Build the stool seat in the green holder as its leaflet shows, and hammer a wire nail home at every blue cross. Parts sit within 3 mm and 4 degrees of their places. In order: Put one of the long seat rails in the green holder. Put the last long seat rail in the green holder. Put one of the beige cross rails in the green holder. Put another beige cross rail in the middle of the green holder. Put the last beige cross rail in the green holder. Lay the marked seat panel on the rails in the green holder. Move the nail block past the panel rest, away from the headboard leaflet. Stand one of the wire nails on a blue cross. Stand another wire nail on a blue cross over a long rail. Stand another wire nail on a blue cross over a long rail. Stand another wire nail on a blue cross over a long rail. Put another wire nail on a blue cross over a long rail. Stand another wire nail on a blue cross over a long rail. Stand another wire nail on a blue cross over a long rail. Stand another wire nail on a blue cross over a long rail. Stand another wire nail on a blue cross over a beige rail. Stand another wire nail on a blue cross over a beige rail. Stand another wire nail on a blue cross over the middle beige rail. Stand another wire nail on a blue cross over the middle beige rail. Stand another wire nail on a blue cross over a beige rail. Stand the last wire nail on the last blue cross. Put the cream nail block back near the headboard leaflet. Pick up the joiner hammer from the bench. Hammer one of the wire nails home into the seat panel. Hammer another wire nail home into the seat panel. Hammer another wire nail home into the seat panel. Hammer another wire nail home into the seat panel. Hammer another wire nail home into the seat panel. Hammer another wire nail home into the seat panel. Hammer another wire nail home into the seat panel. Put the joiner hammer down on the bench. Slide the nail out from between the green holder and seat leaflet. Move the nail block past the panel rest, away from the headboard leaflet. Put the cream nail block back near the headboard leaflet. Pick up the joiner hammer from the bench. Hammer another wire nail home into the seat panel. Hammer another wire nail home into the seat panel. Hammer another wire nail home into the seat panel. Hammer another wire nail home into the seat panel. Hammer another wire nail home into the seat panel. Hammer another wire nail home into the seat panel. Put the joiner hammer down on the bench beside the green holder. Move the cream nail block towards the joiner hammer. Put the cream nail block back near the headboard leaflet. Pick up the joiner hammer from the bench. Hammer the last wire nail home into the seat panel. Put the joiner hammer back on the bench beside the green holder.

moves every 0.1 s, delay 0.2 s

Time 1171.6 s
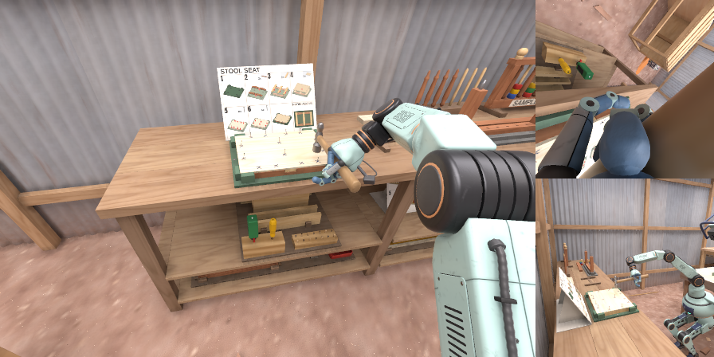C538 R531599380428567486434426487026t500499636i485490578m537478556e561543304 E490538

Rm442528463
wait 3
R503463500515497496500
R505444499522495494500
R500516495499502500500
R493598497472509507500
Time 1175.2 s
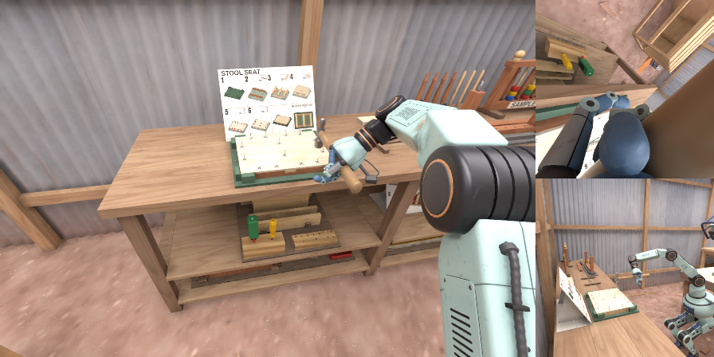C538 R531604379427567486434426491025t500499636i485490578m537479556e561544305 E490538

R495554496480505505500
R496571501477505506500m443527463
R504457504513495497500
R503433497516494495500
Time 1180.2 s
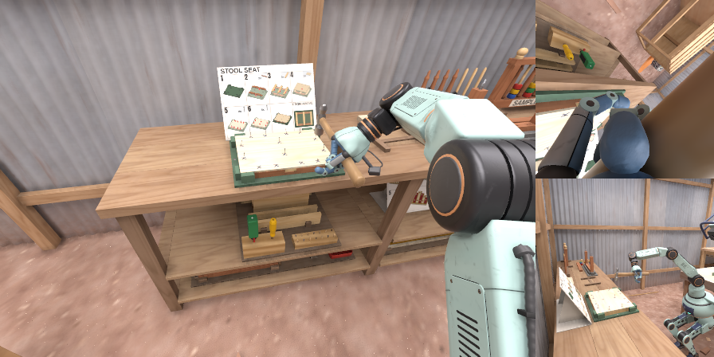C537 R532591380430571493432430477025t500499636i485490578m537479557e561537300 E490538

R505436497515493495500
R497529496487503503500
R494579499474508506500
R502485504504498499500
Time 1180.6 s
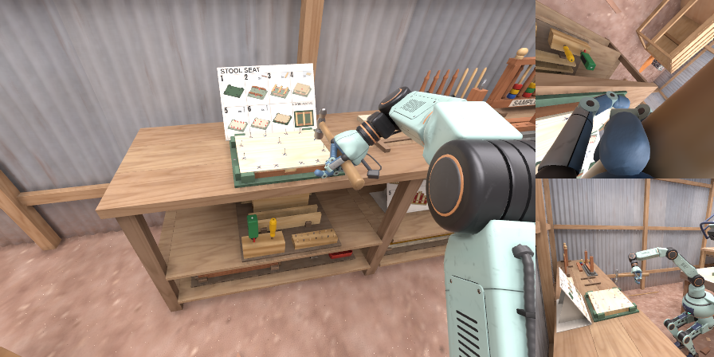C538 R532591380430571494432431476025t500499636i485490578m537479556e561536299 E490538

R506427498518492494500
R498504498493500502500i529524442
R493583497472508507500
R500513503496501501500
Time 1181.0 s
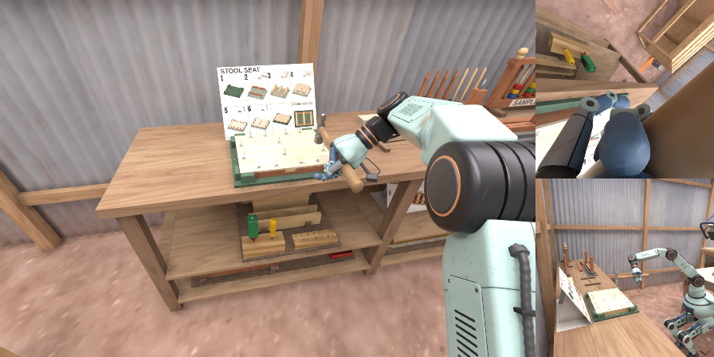C538 R532591379430571494432431476025t500499636i485490578m537479556e560536299 E490538

R508423498521493493500
R499483498499498500500
R493580497471507507500
R497535502488503504500
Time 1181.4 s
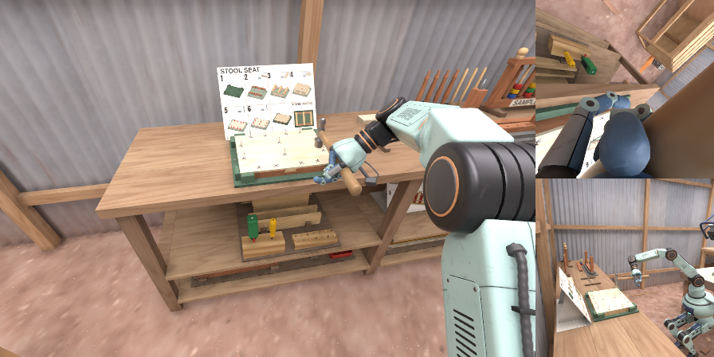C538 R532593379430571494432431476025t500499636i485490578m537479556e560536298 E490538

R508423501523493494500
R501461495506497498500
R494570495474508506500
R496556502481505505500
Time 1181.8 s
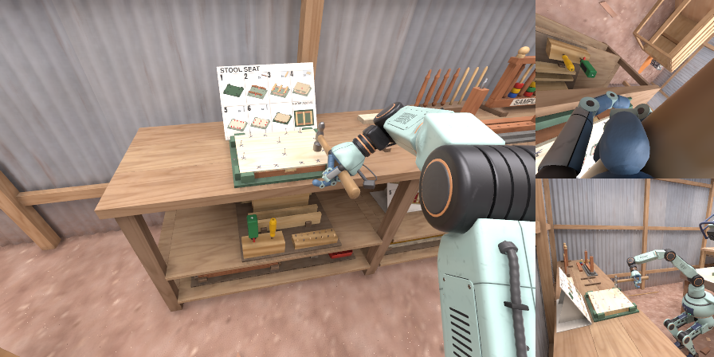C538 R531601379428569490433428483025t500499636i485490578m537478557e560537298 E490538

R507434504520493495500
R503445495511494497500
R495550495481506504500
R495569501478507505500
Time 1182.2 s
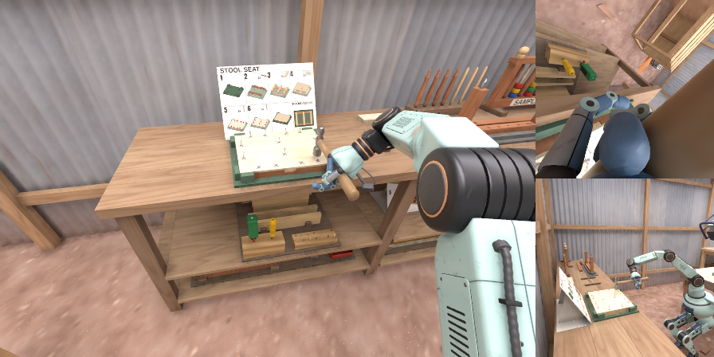C538 R532597379429570491432429480025t500499636i485490578m537479556e561538299 E490538

R504459504513496497500
R504435497515493496500
R497527496487503503500
R494577499474507506500
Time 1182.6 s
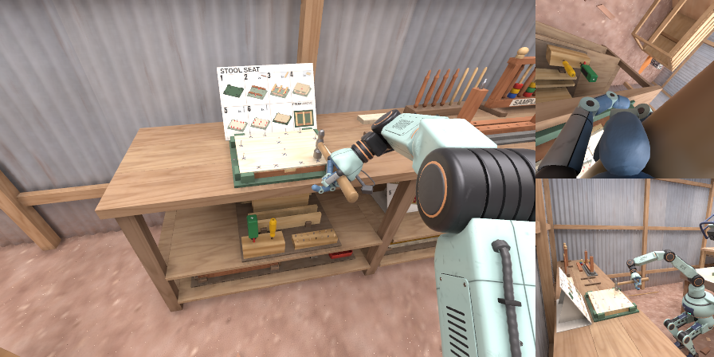C538 R531599379429570491432428482025t500499636i485490578m537478556e561539300 E490538

R502485504505498499500m443528463
R506427498519492494500
R498503498494500501500
R493582497472508507500
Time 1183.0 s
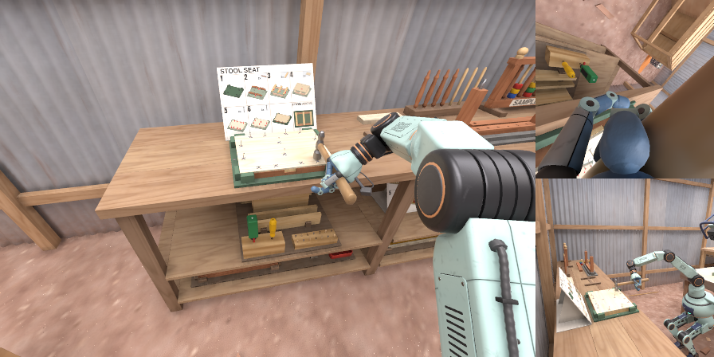C538 R531602379428569490433428485025t500499636i485490578m537478556e561540301 E490538

R500511503496501502500
R508422499522492493500i530523443
R499482498499498500500
R493580496471508507500
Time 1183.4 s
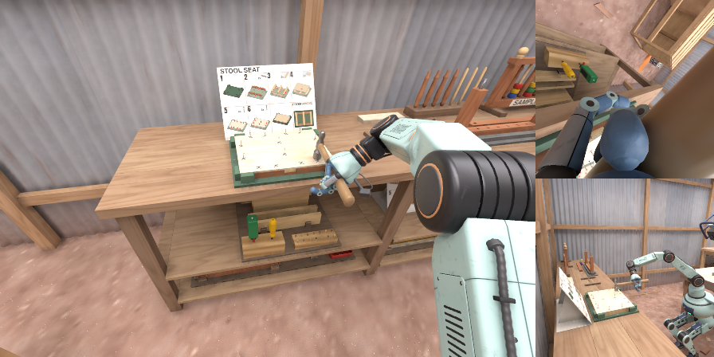C538 R531604379428568490433427486025t500499636i485489578m537478556e561540301 E490538

R498535502488503503500
R508423501523492493500
R501461496506496498500
R494570495474507506500
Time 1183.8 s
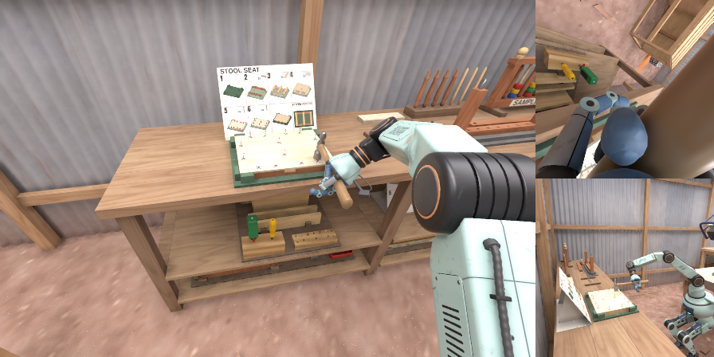C538 R531606379427568489433427488025t500499636i485490578m537479556e561542302 E490538

R496555502481505505500
R506434505520494496500
R502445496511494497500
R495552495479505504500
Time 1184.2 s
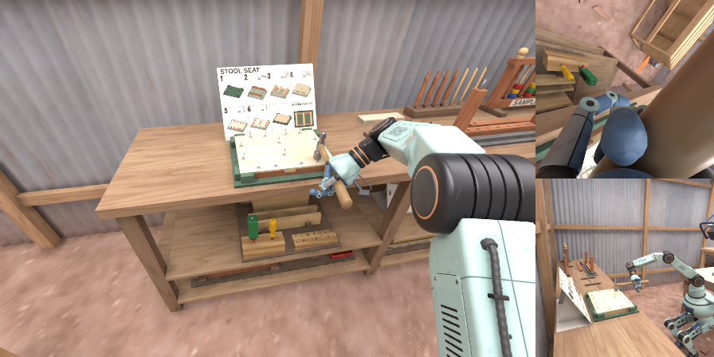C538 R531607379427567488433426490025t500499636i485490578m537478557e561542302 E490538

R494582501472508507500
R502496505501500501500
R504455499508495497500i530523443
R502475499502498500500
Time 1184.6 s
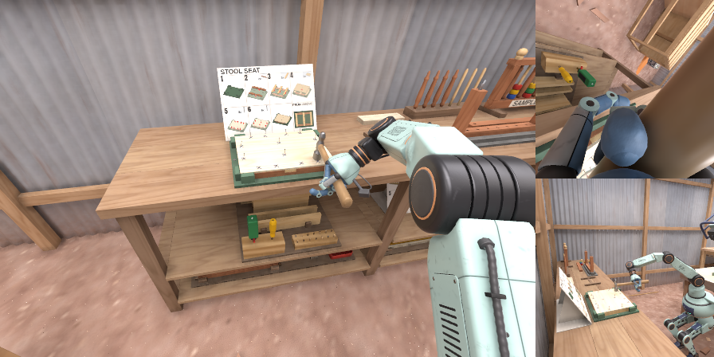C538 R530609379426566487434425493025t500499636i485490577m537478559e561544304 E490538

R500504500496501501500
R499511501495501501500
R499504500498501501500
hold
